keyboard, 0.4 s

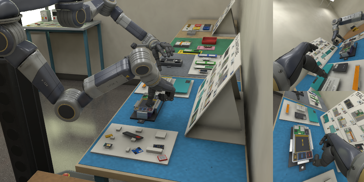R 62 470 939, -9 99 12, 76 -1 64, 25, tips 17 19 107, 17 74 108, 6 44 74, -10 40 66, -22 39 60. L 107 410 1250, 22 64 -74, -19 77 61, 96, tips 15 12 123, 21 -106 124, 4 -106 125, -13 -107 122, -28 -104 102. Base. Camera 528, -2 40 91, 100 4 0

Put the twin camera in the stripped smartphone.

R> a5 f3 s91 k3 e21 l1 x1
